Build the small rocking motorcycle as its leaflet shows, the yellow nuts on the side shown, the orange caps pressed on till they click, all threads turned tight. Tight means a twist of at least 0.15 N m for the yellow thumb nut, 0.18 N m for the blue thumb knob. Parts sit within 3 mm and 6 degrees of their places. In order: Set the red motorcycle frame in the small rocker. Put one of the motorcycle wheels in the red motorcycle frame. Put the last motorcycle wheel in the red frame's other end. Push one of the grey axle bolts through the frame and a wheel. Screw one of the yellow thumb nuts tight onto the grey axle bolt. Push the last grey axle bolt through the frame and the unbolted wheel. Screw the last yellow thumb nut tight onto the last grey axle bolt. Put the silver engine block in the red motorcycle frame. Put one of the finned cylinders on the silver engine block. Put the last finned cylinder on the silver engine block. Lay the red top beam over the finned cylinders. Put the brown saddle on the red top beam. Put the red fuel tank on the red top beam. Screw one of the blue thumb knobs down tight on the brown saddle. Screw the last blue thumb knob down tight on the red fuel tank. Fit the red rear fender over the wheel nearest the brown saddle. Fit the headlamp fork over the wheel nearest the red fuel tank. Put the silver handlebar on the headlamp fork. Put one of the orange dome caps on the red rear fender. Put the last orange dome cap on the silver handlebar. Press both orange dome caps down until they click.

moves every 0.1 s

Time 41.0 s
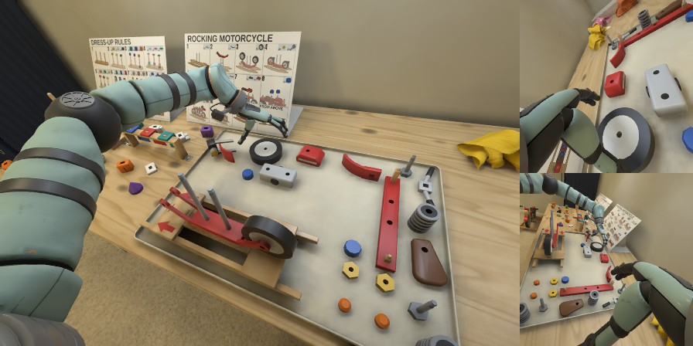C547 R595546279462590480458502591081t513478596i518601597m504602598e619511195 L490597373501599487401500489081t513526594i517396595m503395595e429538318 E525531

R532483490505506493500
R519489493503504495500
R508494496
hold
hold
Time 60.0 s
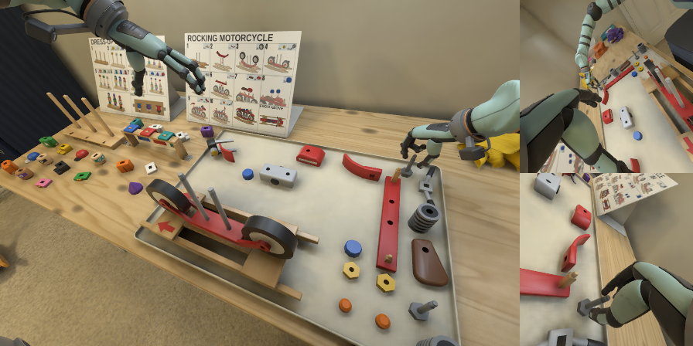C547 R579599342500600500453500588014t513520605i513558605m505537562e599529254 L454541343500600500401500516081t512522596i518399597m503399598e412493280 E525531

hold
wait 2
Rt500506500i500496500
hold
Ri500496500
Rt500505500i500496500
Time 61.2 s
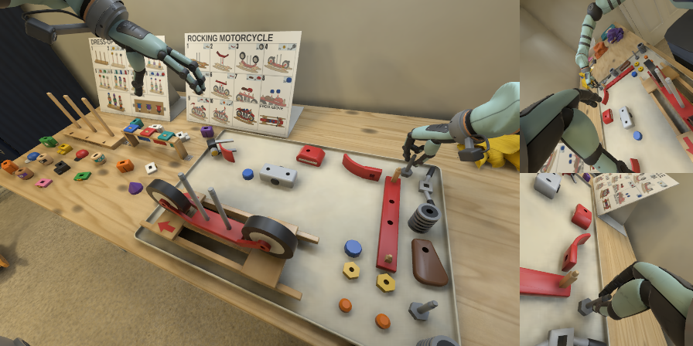C547 R579599342500600500453500588000t513531605i514550606m505537562e599530254 L454541343500600500401500516081t512522596i518399597m503399598e412493280 E525531

Rt500504498i500497498
Rt500508497i501493497m500500497
Ri501493497
Rt501508497i501493498
Rm500500497
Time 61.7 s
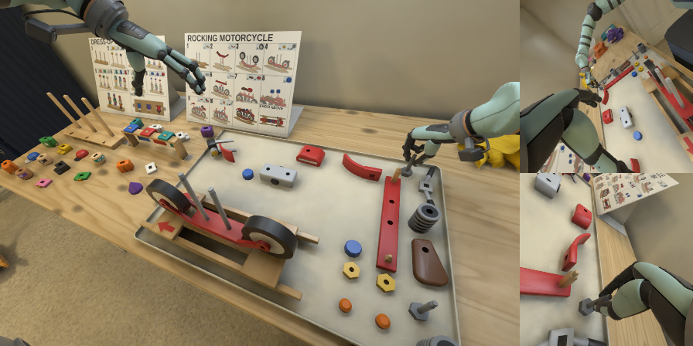C547 R579599342500600500453500588000t513532604i513549605m505537560e599530254 L454541343500600500401500516081t512522596i518399597m503399598e412493280 E525531

hold
Ri501492498m500500497
hold
Lm500501500
Rm500500498 Lt500498502i498503502m500513502
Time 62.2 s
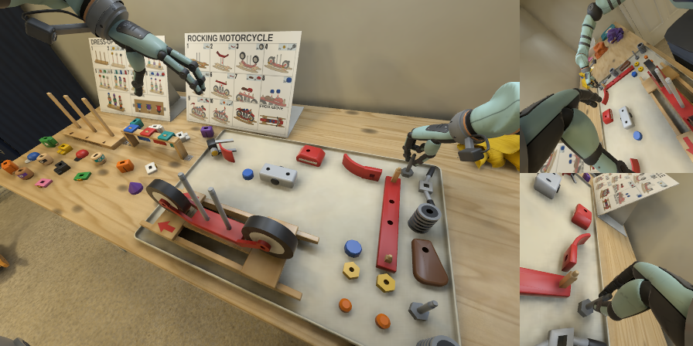C547 R579599342500600500453500588000t513532604i513549605m505537556e599530254 L454541343500600500401500516081t512522596i518399597m503399598e412493280 E525531

Lt502494504i497508505m500545495
Lt500491506i496511506m501559476
Rm500500498 Lt500490505m502548465
Lt500493503i498506502m502523469
hold
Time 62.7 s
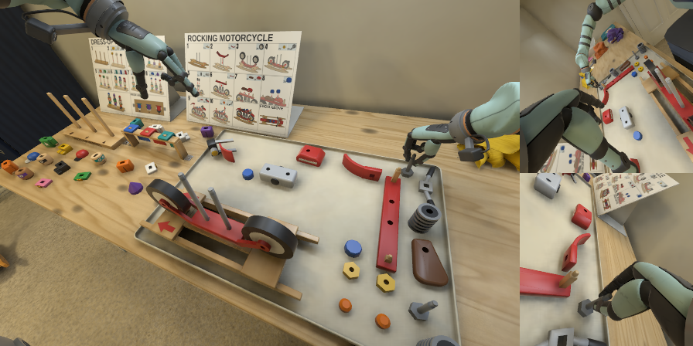C547 R579599342500600500453500588000t513532604i513549605m506537554e599530254 L454541343500600500401500516064t513512603i514410603m505462569e412493280 E525531

hold
Lm500501498
hold
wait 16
R500496498 L504498496503502499500t499497501i499503501
R500491498 L507497493506505498500t499488501i499513502e492504499
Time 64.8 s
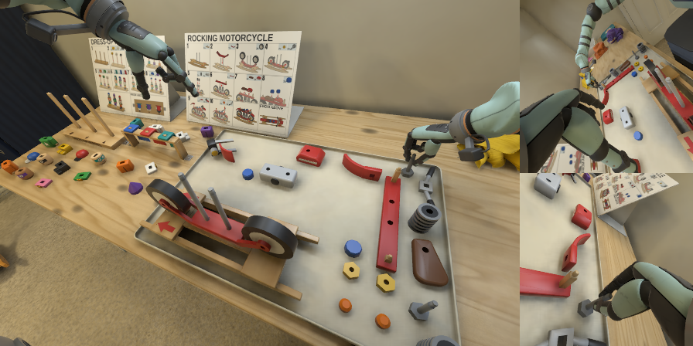C547 R579599342500600500453500588000t513532604i513549605m506537553e599530254 L454541343500600500401500516060t513510603i513411603m505463562e411493279 E525531

R500480498t500507498i501492497m500501499 L512497488510510497500t500483501i500518502e482509498
R499469498 L517497485515514495500i500515501e475514497
R498459497500501502500 L521496482518516494500t500488500i500512500e472519499
R497454495499501504500 L523497481519517493500t500496500i500502500e476519500
R493456490497502510500 L523497481520518493500t500492500i501506500m500500498
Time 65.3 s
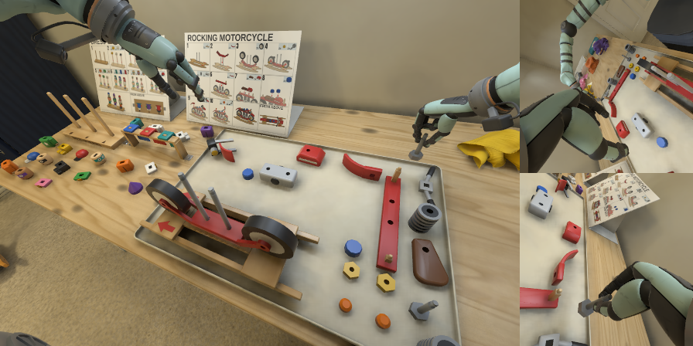C547 R579581341497600499454499589000t512531604i513548605m506538553e599520251 L465540337514595528409500542031t513491604i512432605m505463562e397501277 E525531

R489462484496504516500 L523497481520518493500t500495500i500504500m499500500
R485468479494506521500 L524497481520518493500i500504500m500500501
R482472476493507526500 L523498481520518493500t500497500i500504500m500500501
R481474474493507528500 L522498482519518493500t500499500i500501500
R480475474493507528500 L522498482520518493500
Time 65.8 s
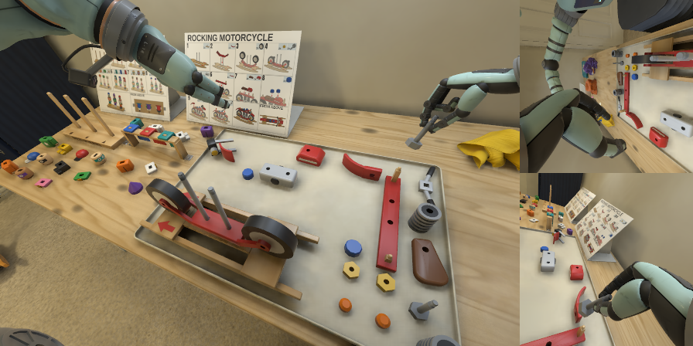C547 R570565332462592493464493593000t512531604i513548605m506538553e607517240 L477539329536578551426491567023t513486604i513437606m505464563e390508277 E525531

R480476474493507528500 L522498482520518493500i500499500
R479477473492507528500 L522498483520518493500
R479476473492506528500 L522499483520518493500i500499500
R479476474493506528500 L522499483520519493500
R479475474493507529500e513508479 L522499484520519494500
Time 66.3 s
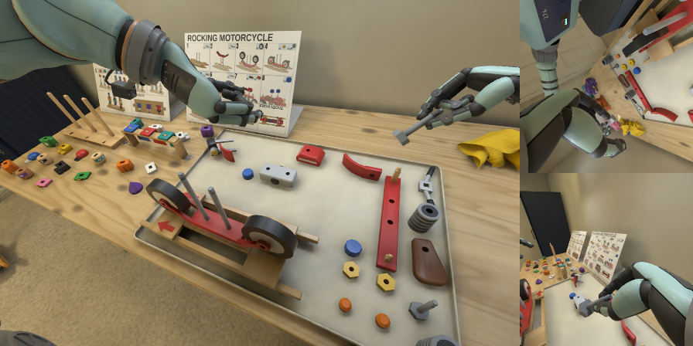C547 R555550316417556490483491598000t512531604i513548605m506538553e616520228 L493538320567546558453466581023t513485604i513436606m505464562e390511279 E525531

R479474473492507528500e510503479 L522499484520518494500
R479473475493507526500e508504483 L522499484519518493500
R481474478494506524500e508507485 L522498485519518493500
R486481483495504518500t502508498 L522498485520518493500
R492488489497502511500 L523499486520518493500
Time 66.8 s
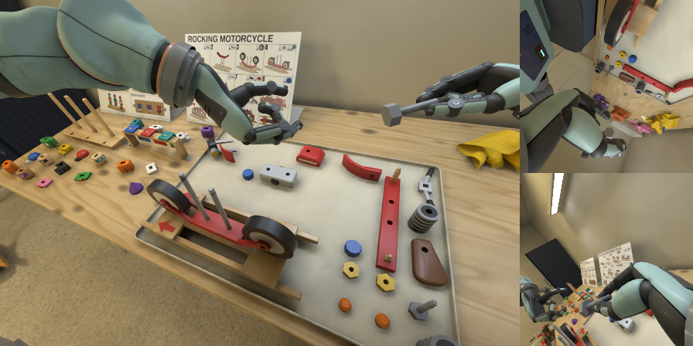C547 R545536305401513497497499600000t512531604i513548605m506538553e621523218 L506537312589516542475440576024t513485604i513435606m505464562e395508283 E525531

R496494495499501505500 L523499487520518493500
L523498487520518493500
L522498487519517493500
L519498488516515494500
L513498491511511496500
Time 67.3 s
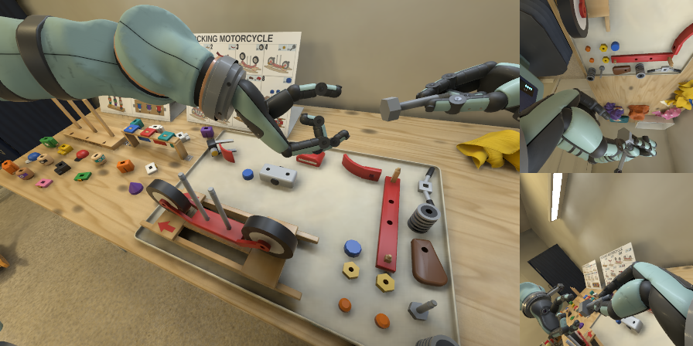C547 R543534304400509498498500600000t512531605i513548605m506538553e621524217 L519536304599494513488418556024t513485604i513435606m505464562e404507289 E525531

L508498494507507498500
L503498497504503499500
hold
L499499499
hold
hold
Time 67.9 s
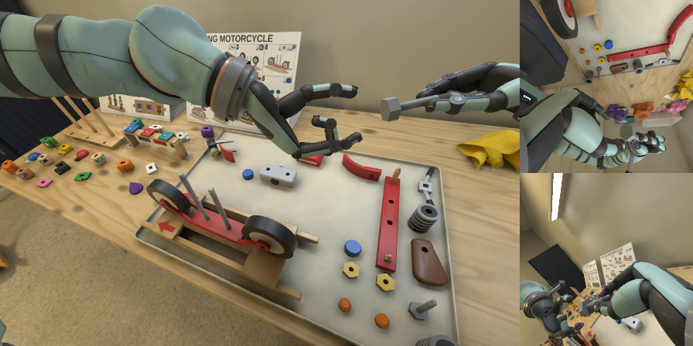C547 R543534304400509498498500600000t512531605i513548605m506538553e621524217 L521536303599491506489414551024t513485604i513435606m505464562e406506290 E525531

hold
hold
L498499499
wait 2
L500498499
hold
L502499499501501499500
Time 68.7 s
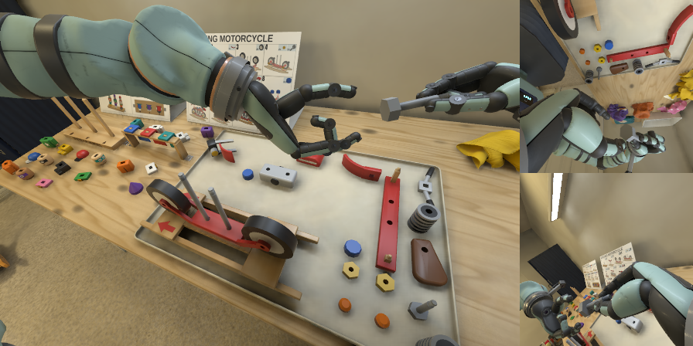C547 R543534304400509498498500600000t512531605i513548605m506538553e621524217 L521536303599491507489415551024t513485604i513435606m505464562e406507290 E525531

L505499500503501498500
L510499501505502498500
L515499501505502498500
L516499500504502499500
L514498499502501499500
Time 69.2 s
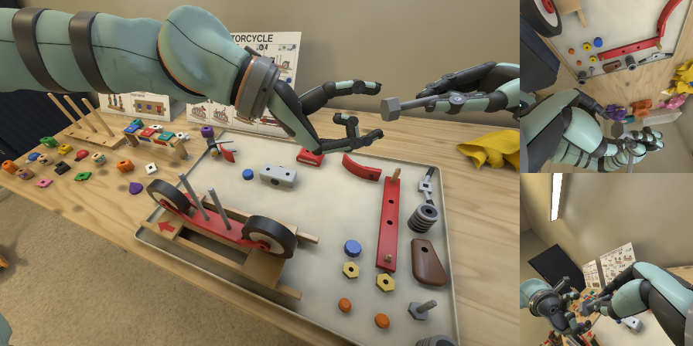C547 R543534304400509498498500600000t512531605i513548605m506538553e621524217 L528536304599488502489411545024t513485604i513435606m505464562e412506293 E525531

L510497499
R499498498 L506497499
Rt503508497i501494498 L503498499
L501498499
hold
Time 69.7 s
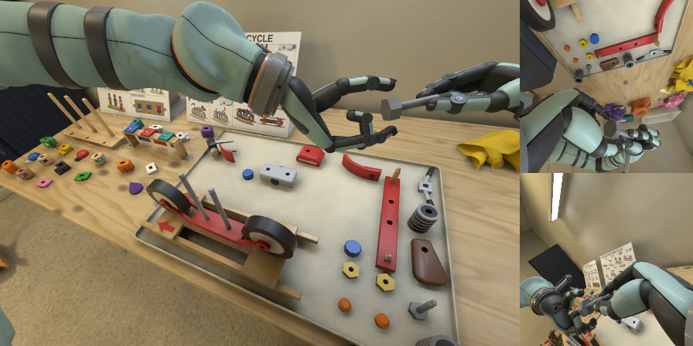C547 R543534304400509498498500600000t514532604i513549605m506538553e621524217 L531536304599488502488411545024t513485604i513435606m505464562e415505294 E525531

hold
hold
Rt499507498 Lt500495500i500505500
hold
Li500506500
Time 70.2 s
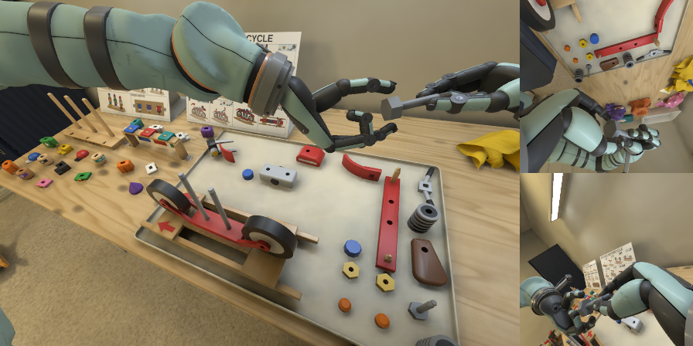C547 R543534304400509498498500600000t514532604i513549605m506538553e621524217 L531536304599488502488411545018t513482604i513439606m505464562e415505294 E525531

Lt500496500i500506500
Lt500496500i500506500
Li500506500
Lt500496500i500506500
Lt500498500i500504499
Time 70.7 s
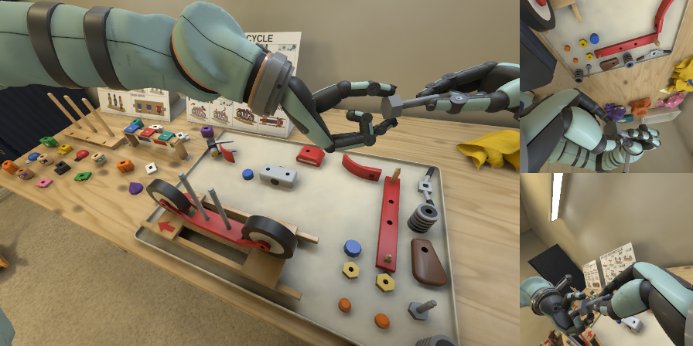C547 R543534304400509498498500600000t513532604i513549605m506538553e621524217 L531536304599488502488411545012t513479605i513445606m505464562e415505294 E525531

Lt500493498i501508497m500500498
Lt501487496i502512495m500500497
Lt501486496i502513496
Lt501486496m500500497
Li502513496m500500497
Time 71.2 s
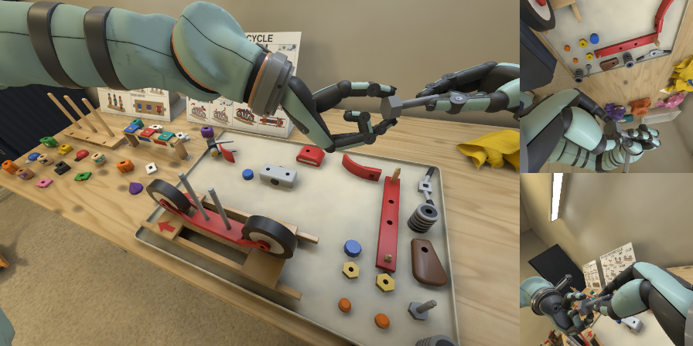C547 R543534304400509498498500600000t513532604i513549605m506538553e621524217 L531536304599488502488411545010t513477604i513446605m505463559e415505294 E525531

hold
Lm500500497
Rt500504499i501496499
Rt501500500i500499500
Rt500499500i500501500 Lm500500498
Rt500498500i500502500
Rt500498500i500502500
Rt500497500i500503500 Lm500499498
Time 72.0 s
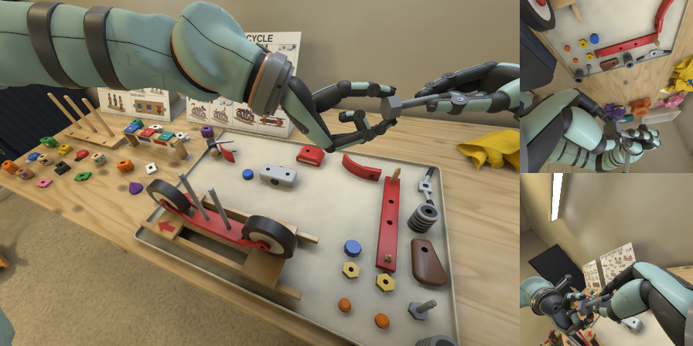C547 R543534304400509498498500600003t513529605i513551605m506538553e621524217 L531536304599488502488411545010t513477604i513446605m505463554e415505294 E525531

Rt499494500i499505500m500499504
Ri499503500m500499503
Rm500499506
Rt500498500i500501500m500500504
hold
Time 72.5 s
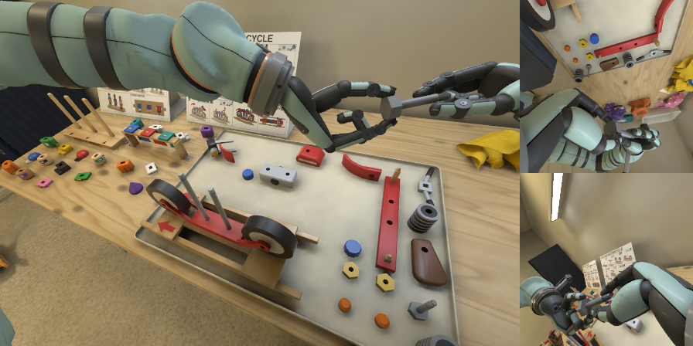C547 R543534304400509498498500600010t513524605i513555605m506537558e621524217 L531536304599488502488411545011t513477604i513446605m505462553e415505294 E525531

Rm500500502
Rm500500502
hold
Rm500500502
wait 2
Rm500500501
hold
R499498499
R498498499
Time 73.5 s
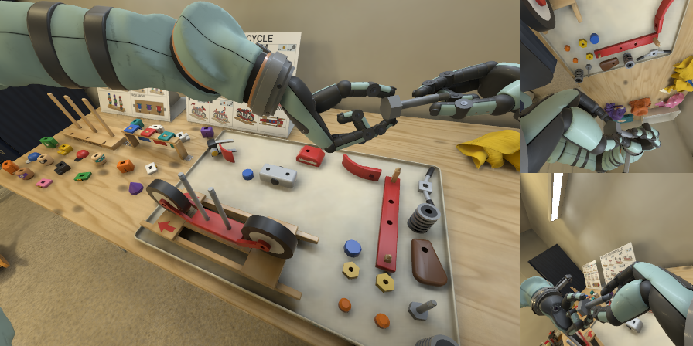C547 R543534304400509498498500600010t513523605i513556605m506536562e621524217 L531536304599488502488411545011t513477604i513446605m505462553e415505294 E525531

hold
hold
hold
Re498496502
Re496490502
Re492482504
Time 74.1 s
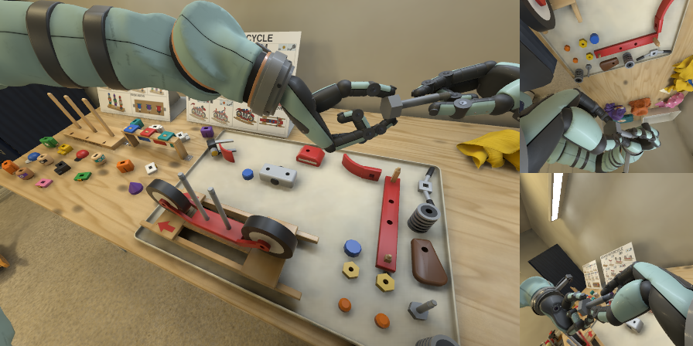C547 R543534304400509498498500600010t513523605i513556605m506536562e620521217 L531536303599488502488411545011t513477604i513446605m505462553e415505294 E525531

Re491479503
R499498499500500500500e489477504
Re487475505
Re484473506
Re482473507
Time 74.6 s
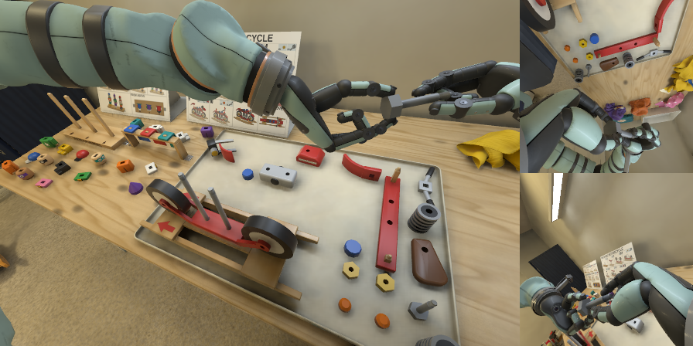C547 R543534304400508498498500600010t513523605i513556605m506536562e614508218 L531536303599488502488411545011t513477604i513446605m505462553e415505294 E525531

Re480473508
Re485481507
hold
R500499499
hold
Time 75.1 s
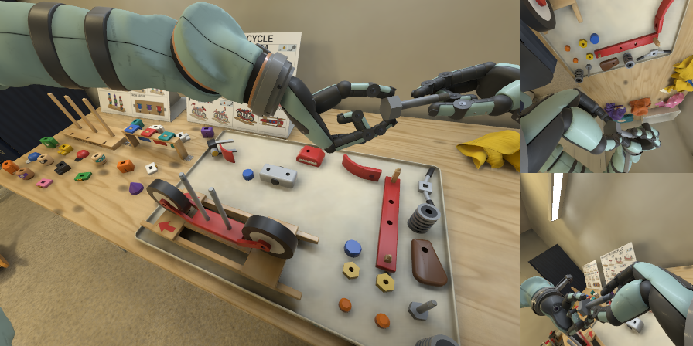C547 R543534304400509498498500600010t513523605i513556605m506536562e609500219 L531536304599488502488411545011t513477604i513446605m505462553e415505294 E525531

hold
R503498499t500496500i500504500
R508498499t500490500i500509500e504505498
R516497499t500490500i500510500e508509495
R522498498502500499500e509511494
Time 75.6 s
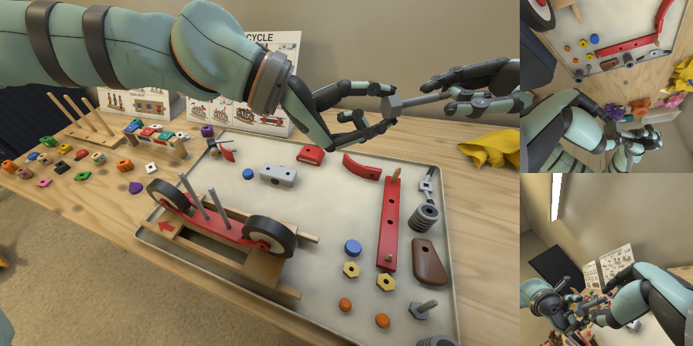C547 R547534304400509498498500600021t513516605i513563606m506537562e611502217 L531536303599488502488411545011t513477604i513446605m505462553e415505294 E525531

R520501497506498497500t500496500e509513497
R514505497509495495500e510517502
R505511496515493493500e510520507
R497516494520491490500
R492519493522490489500
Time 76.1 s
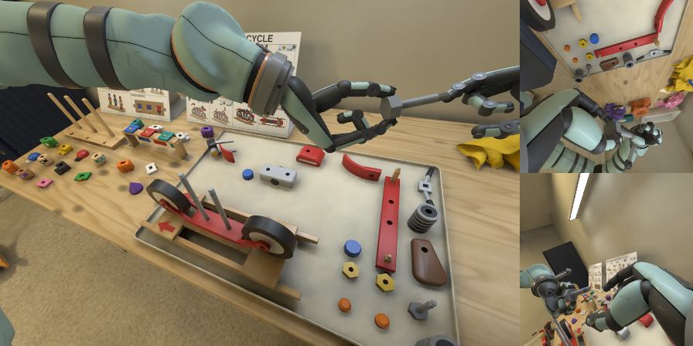C547 R553538302402519493489482598027t513512605i513567605m506537562e616511218 L531536304599488502488411545011t513477604i513446605m505462553e415505294 E525531

R489520493523489489500 L499499499
R489520493523489488500
R490519492523489488500
R490519492523489489500
R489520492523489488500
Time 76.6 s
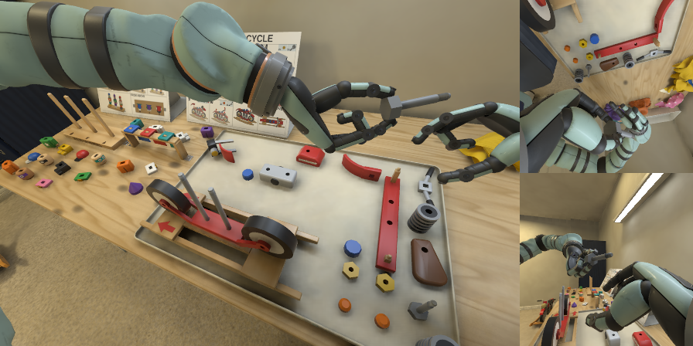C547 R548552298413548488460445573027t513512605i513567605m506537562e617518224 L531536304599488502488411545011t513477604i513446605m505462553e415505294 E525531

R489520492523489488500
R490520491524489488500
R490520491524489488500e497505510
R489520491523489488500
R489519491523489488500
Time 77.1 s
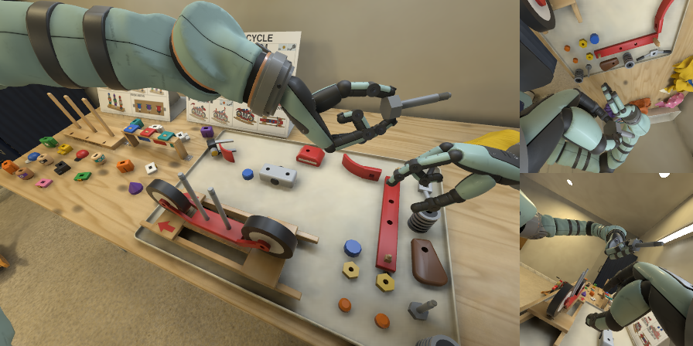C547 R543565294428570498434433533027t513512605i513567605m506537562e616522228 L531536303599488502488411545011t513477604i513446605m505462553e415505294 E525531

R489520491523490488500
R490521491523490488500
R490520491523489488500
R490520490523489488500
R490521490523489488500
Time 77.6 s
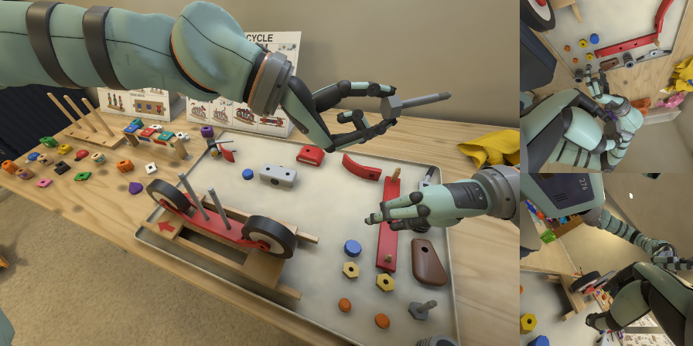C547 R538578290444580520417445489027t513512605i513567605m506537562e616525231 L531536303599488502488411545011t513477604i513446605m505462553e415505294 E525531

R489521490523489488500
R489521490523489488500
R490522491523490488500
R491522491522490488500e496499507
R491520491521490489500
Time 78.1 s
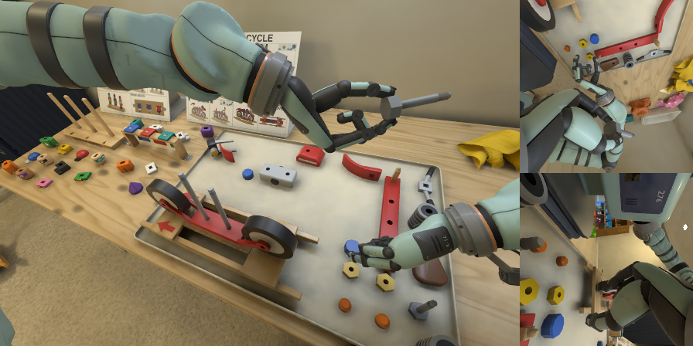C547 R533590287455578543414474456027t513512605i513567605m506537562e615526233 L531536304599488502488411545011t513477604i513446605m505462553e415505294 E525531

R492517491519491490500
R494513493514494493500
R496507496508496496500 Lt503487497
R499502497504498498500
hold
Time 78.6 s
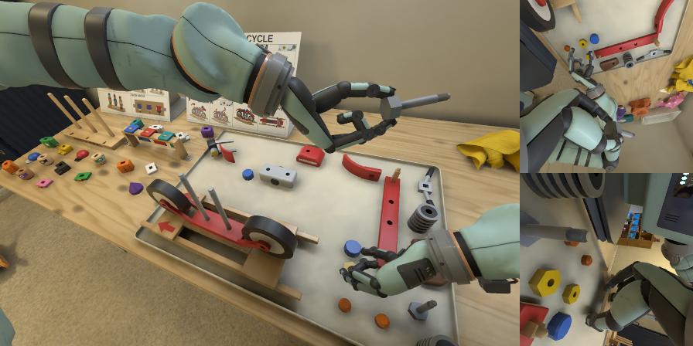C547 R530598284458570558419500442027t513512605i513567605m506537562e614527235 L531536304599488502488411545011t514477604i513446605m505462553e415505294 E525531

R500499499
hold
Lt500487496
hold
hold
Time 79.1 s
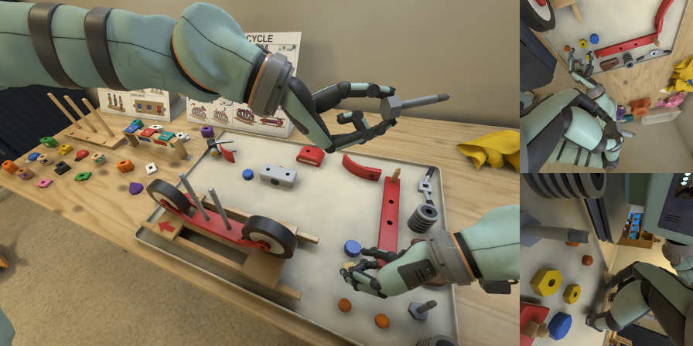C547 R530598284459570558419500442027t513512605i513567605m506537562e614527235 L531536304599488502488411545011t514477604i513446605m505462553e415505294 E525531

R500499500
hold
hold
hold
R500503498500500499500
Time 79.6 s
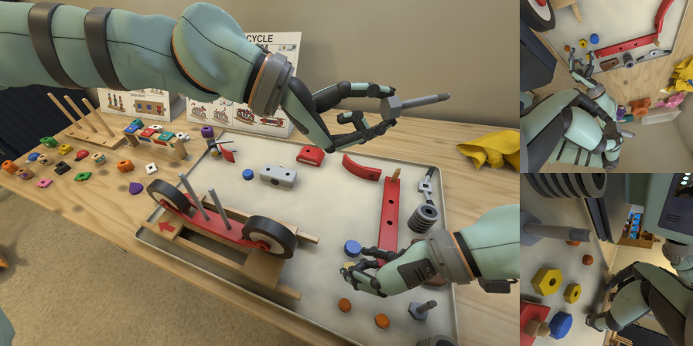C547 R530598285459570558419500442027t513512605i513567605m506537562e614527236 L531536304599488502488411545011t514477604i513446605m505462553e415505294 E525531

R500508498
R500513499
R500516499499500500500
R500516498
R500513499
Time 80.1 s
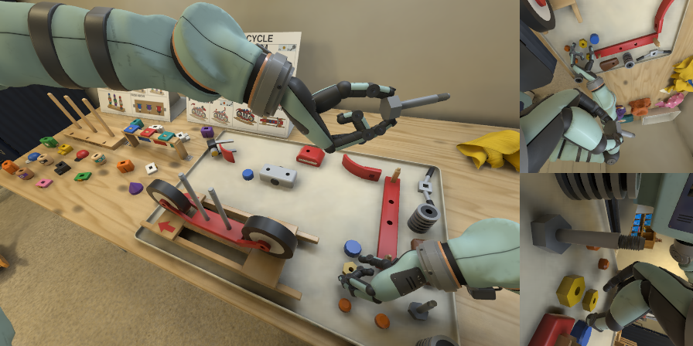C547 R530607284459571557419500442027t513512605i513567605m506537562e614532238 L531536304599488502488411545011t514477604i513446605m505462553e415505294 E525531

R500509499
R500505498
R500502499
hold
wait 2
Rt500506500i500495500
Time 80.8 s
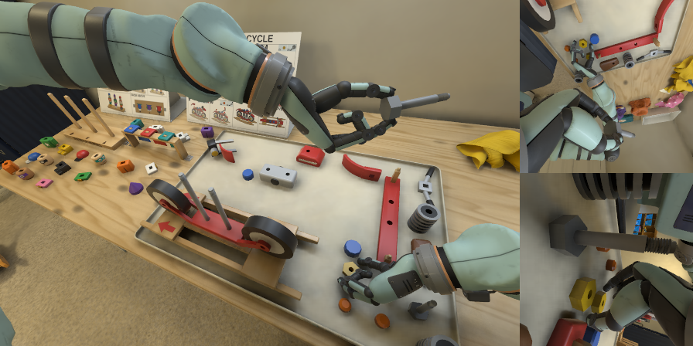C547 R530609284459571557419500442027t513512605i513567605m506537562e614535239 L531536304599488502488411545011t514477604i513446605m505462553e415505294 E525531

hold
Rt500506500i500495500
Rt500505500i500494500
Rt500505500i500494500
Rt500505500i500494500
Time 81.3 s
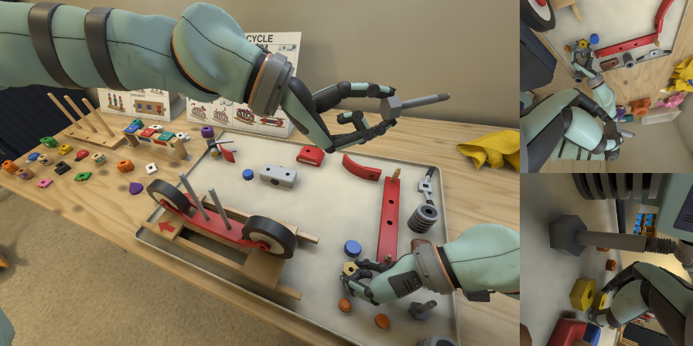C547 R530609284459571557419500442015t512520605i513559606m506537562e614535239 L531536304599488502488411545011t514477604i513446605m505462553e415505294 E525531

Rt500505500i500494500
Rt500504499i500496499
Rt501509497i501491497m500500498
Rt501514496i502487496m500500497
Ri502487496
Rt501514496i502486496m500500497
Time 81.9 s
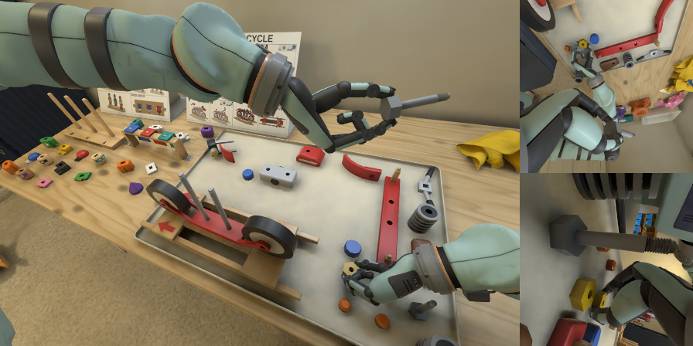C547 R530609284459571557419500442012t512522604i513556605m506537560e614535239 L531536304599488502488411545011t514477604i513446605m505462553e415505294 E525531

Rm500500497
hold
Rm500500497
R499496499 L496497500500499499500
R499493499 L489495501499498498500
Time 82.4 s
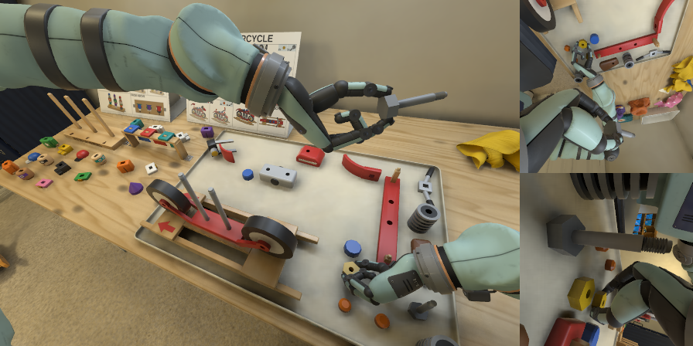C547 R530608284459571557419500442012t512522604i513556605m506537555e614534239 L530536304599487503487412545011t514477604i513446605m505462553e414505294 E525531

R500487499m500500498 L477491503497496496500
R500480499 L463487506495493493500
R499479499 L453483509494491491500
R499482499m500501499 L448481510493490490500
R499488499 L446481509493490489500
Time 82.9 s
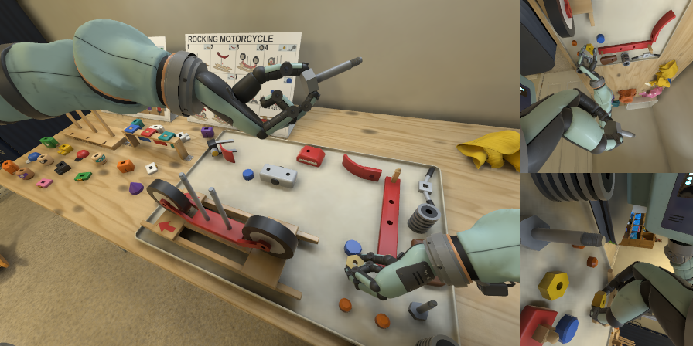C547 R530600284459571557419500442012t512522604i513556605m506537553e614528236 L507528309594473521466421550011t514477604i513446605m505462553e393515286 E525531

L445483508493490488500
L444487504492490488500t500487497
L444492499492489487500e464549460
R500498499 L443496494492489486500
L443498492492489485500
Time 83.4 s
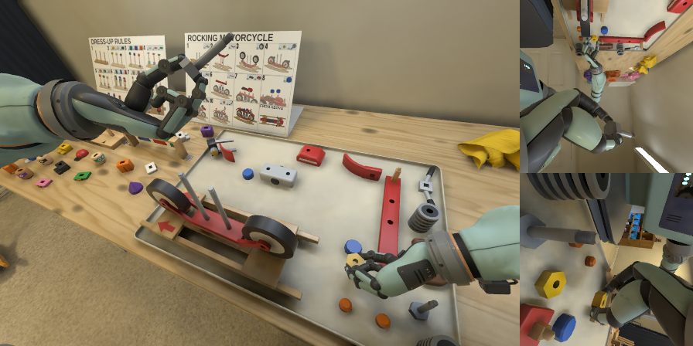C547 R530599284459571557419500442012t512522604i513556605m506538553e614527236 L475523311578456545437441550011t513477604i513446605m505462553e370542264 E525531

L450499498492489484500
L461497510494489483500
L476495526495490481500
L490494541496490480500
L501496551496490483500
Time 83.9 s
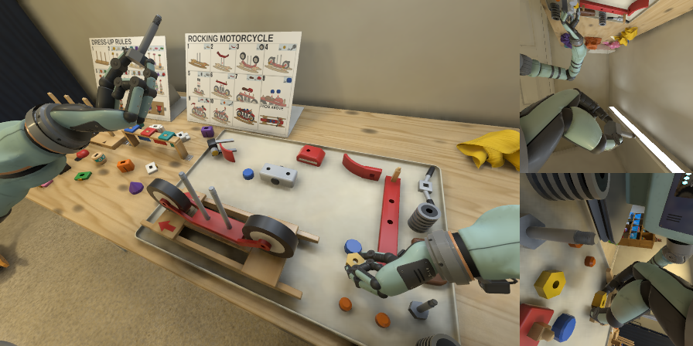C547 R530599285459571557419500442012t512522604i513556605m506538553e614527236 L459521322551440562414469542011t512477604i513447605m505462553e369565256 E525531

L508501553494489487500
L514507551493488492500
L518512547492489497500
L524509538489492499500
L531500524487496499500
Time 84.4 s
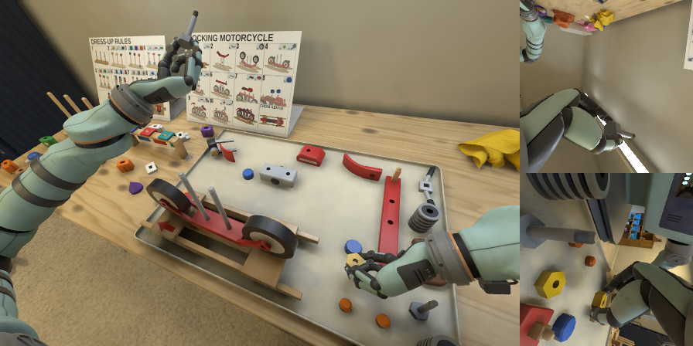C547 R530599284459571557419500442012t512522604i513556605m506538553e614527236 L467525350530444577405487528011t512477604i513447605m505462553e378569277 E525531

L538489509486500497500
L545478495484505495500
L549472485483508495500
L549471479484509496500
L546471473486508497500e525465528
